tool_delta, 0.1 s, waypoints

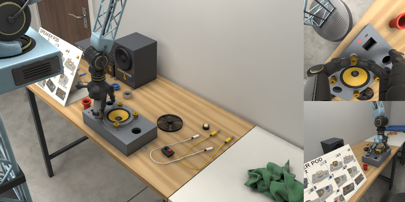R -223 896 1181, -2 100 1, 13 -1 99, 16, tips 0 -22 158, 30 105 171, 0 17 160, -30 105 171. Base. Camera 996, 0 58 82, 100 0 0

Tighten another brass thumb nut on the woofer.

R501501502500500508485t500521487i500498501m500469478r500497502 B500500499
